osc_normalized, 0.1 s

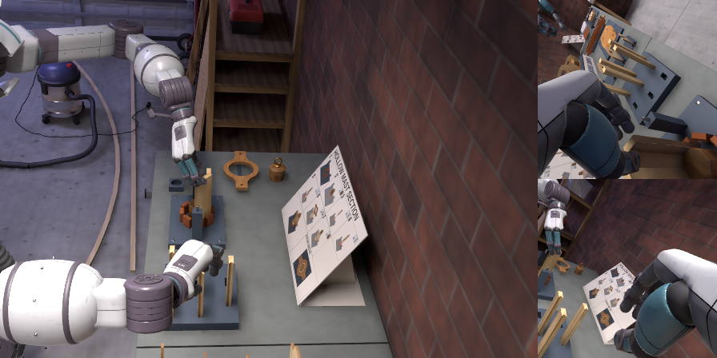R 737 -475 344, 21 46 -87, 38 78 50, 26, tips 21 35 153, 30 81 155, 6 81 154. L 668 66 212, 45 -1 -89, -1 100 -1, 27, tips 21 -34 153, 29 -82 154, 6 -81 155. Base. Camera 821 -1391 1273, 3 81 -59, 100 2 8

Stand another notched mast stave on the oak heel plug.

[0.000, 0.000, 0.000, 0.000, 0.000, 0.000, 0.56, 0.000, 0.000, 0.000, 0.000, 0.000, 0.000, 0.000, 0.000, 0.000, -0.003, -0.031, 0.116, 0.000, -0.002, 0.053, 0.55, 0.000, 0.000, 0.000, 0.000, 0.000, 0.000, 0.000, 0.000, 0.000, 0.000, 0.000, 0.000]
